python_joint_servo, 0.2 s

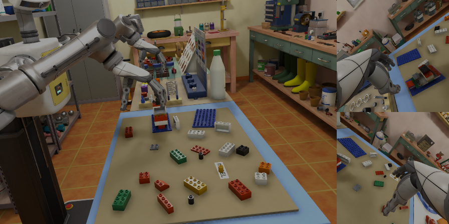R joints 32 87 -7 122 -102 82 -139, 499 -354 227, 0 0 -100, 100 0 0, 104, tips 9 -10 133, 25 112 135, 7 113 135, -11 113 131. L joints 91 49 -70 138 65 -99 107, 528 42 234, 0 0 -100, -100 -3 0, 59, tips 13 -15 134, 25 -93 136, 6 -87 135, -11 -44 72. Torso joints 677. Base. Camera 575 -1170 520, 0 93 -37, 99 -4 -9
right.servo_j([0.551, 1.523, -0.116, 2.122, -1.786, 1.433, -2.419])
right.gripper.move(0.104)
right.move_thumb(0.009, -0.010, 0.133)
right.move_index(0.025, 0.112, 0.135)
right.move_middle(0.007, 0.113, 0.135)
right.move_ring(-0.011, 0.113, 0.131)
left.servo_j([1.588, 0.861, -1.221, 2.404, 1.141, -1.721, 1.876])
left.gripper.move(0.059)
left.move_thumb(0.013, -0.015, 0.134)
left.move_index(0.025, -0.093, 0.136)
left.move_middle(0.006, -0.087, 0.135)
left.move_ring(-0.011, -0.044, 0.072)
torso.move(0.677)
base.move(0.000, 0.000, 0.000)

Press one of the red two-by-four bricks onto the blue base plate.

right.servo_j([0.552, 1.524, -0.114, 2.121, -1.783, 1.433, -2.420])
left.servo_j([1.625, 0.756, -1.301, 2.433, 1.130, -1.745, 2.031])
left.gripper.move(0.052)
left.move_thumb(0.013, -0.017, 0.134)
left.move_index(0.025, -0.083, 0.136)
left.move_middle(0.006, -0.083, 0.135)
left.move_ring(-0.011, -0.044, 0.071)
torso.move(0.676)
